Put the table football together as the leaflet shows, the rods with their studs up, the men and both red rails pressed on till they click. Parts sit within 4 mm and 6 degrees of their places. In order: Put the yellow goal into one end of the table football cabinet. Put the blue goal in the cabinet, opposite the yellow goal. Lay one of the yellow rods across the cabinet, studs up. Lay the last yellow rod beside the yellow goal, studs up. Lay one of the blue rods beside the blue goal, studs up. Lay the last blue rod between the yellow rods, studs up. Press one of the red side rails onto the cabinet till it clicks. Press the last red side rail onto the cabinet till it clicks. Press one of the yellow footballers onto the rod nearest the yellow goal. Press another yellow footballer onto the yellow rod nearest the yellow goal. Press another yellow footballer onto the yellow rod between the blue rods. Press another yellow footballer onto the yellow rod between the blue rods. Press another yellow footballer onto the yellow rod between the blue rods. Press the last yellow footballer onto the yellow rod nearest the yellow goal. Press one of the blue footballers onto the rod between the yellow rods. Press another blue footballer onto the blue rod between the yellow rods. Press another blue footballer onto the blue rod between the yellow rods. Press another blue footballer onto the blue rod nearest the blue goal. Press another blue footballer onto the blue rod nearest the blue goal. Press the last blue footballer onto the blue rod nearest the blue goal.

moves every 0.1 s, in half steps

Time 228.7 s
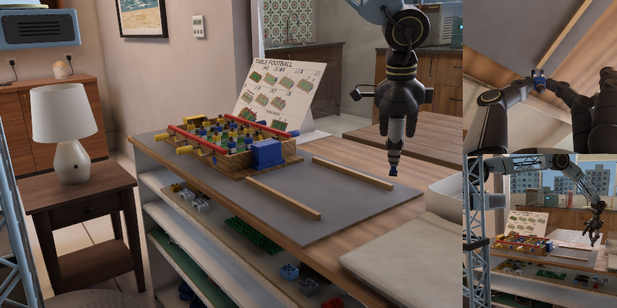C519 R586575462507599513538486591015t500479675i530608670m500517677r470608670e484435463

R429446570498472500500r500498501
R423468580499470502500r500497501
R422480582499468502500i500497501r500497502
R421490584499466502500i500497501r500496502
R421496584500466502500i500497501r500496502
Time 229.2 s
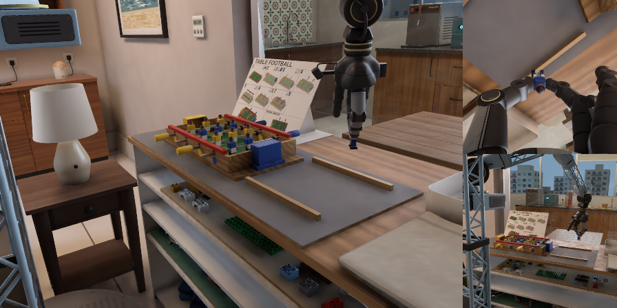C519 R566566483503599512511488599015t500479675i530602673m500517677r470603673e478413471

R420500583500466502500i500495502r500498501
R420502581500464502500i500495502r500497501
R421500584500464502500i500495502
R420500583500466502500
R420500583500466500500i500498501r500497501e505496561
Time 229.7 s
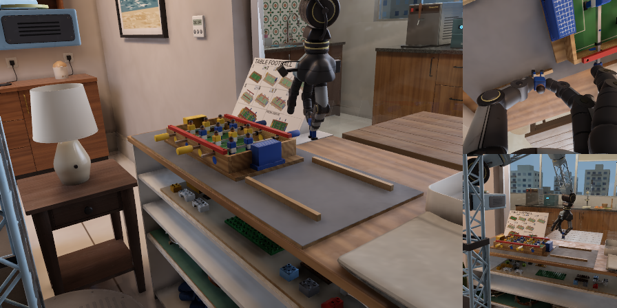C519 R546565506499599512479489597015t500479675i530596676m500517677r470598675e474403479

R420502583500468500500
R421504584500470502500
R419508585500472502500
R422510582500474502500
R427516577500478502500
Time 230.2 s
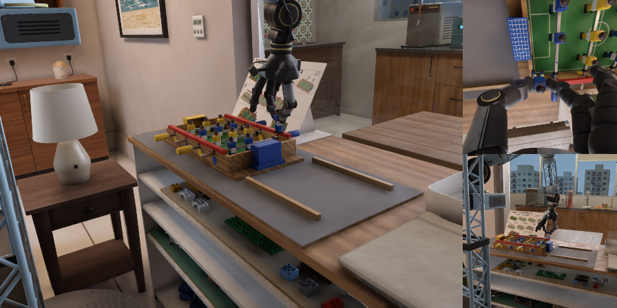C519 R525567528496599511454489588015t500479675i530595676m500517677r470596676e471397492

R446524553500486502500
R470530528502492501500
R486520510
R496508501
hold
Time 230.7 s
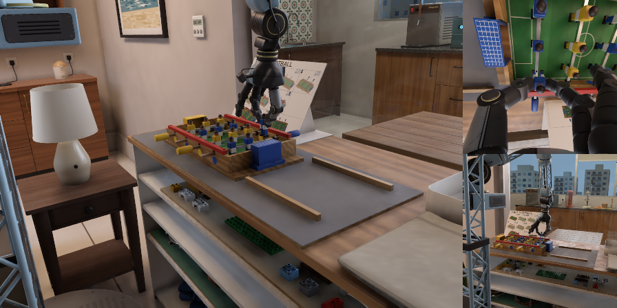C519 R517572536494599511447487584015t500479675i530595676m500517677r470596676e472399497

hold
R500504498500500498500
R498508499498500499500
R496512499
R498514500
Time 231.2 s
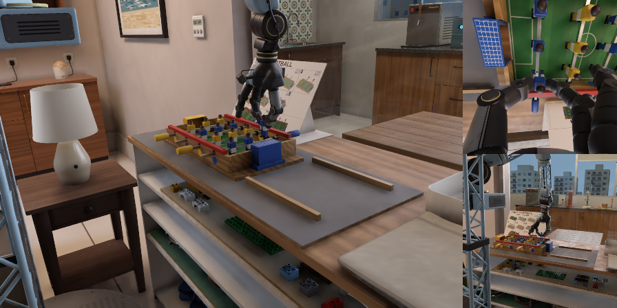C519 R517573536494599510447489584015t500479675i530595676m500517677r470596676e473400499

R500516498
R498520499
R498524499
R498526500
R500528498
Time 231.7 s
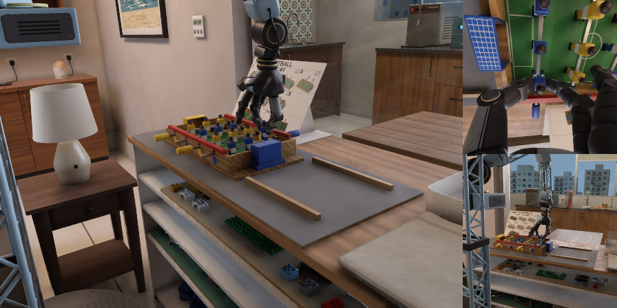C519 R517579536494599510447489584015t500479675i530595676m500517677r470596676e475404499

R498526499
R498520499
R498516499
R498512499
R498510499
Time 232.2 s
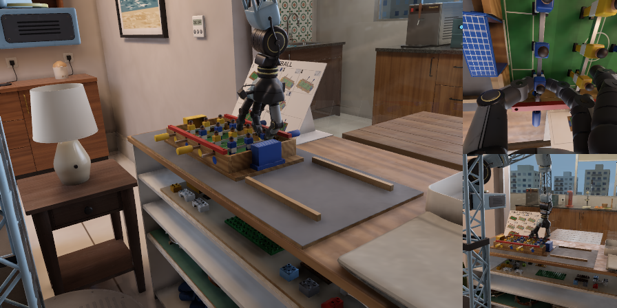C519 R517584536494599510447489584015t500479675i530595676m500517677r470596676e477408500

R500510498
R498510499
R498510499
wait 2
R498506499t500509497m500486495
Rt500499500m500499500
R498504499m500501500
